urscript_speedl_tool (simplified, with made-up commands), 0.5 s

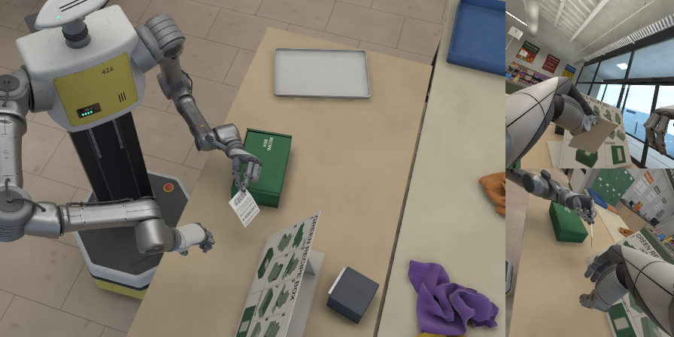R -163 1524 732, 0 100 0, 84 0 54, 34, tips 14 26 134, 25 76 135, 7 76 136, -12 77 131. L -18 1506 921, -8 21 -97, -78 60 20, 0, tips 18 -44 133, 18 -53 135, 7 -48 68, -11 -46 60. Base. Camera 1713, 1 83 55, 100 -1 0

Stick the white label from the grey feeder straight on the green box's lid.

right: speedl(in_tool([-0.008, 0.040, 0.006, 0.01, 0.00, -0.07]), a=5)
right: rq_move(171)
right: set_thumb([0.000, 0.000, 0.000])
right: set_index([0.000, 0.000, 0.000])
right: set_middle([0.000, 0.000, 0.000])
right: set_ring([0.000, 0.000, 0.000])
left: speedl(in_tool([0.028, 0.033, 0.016, 0.03, 0.03, -0.03]), a=5)
left: rq_move(255)
left: set_thumb([-0.004, 0.016, 0.012])
left: set_index([-0.005, -0.014, 0.013])
left: set_middle([0.000, -0.001, -0.002])
left: set_ring([0.000, 0.000, 0.000])
set_base([0.000, 0.000, 0.000])
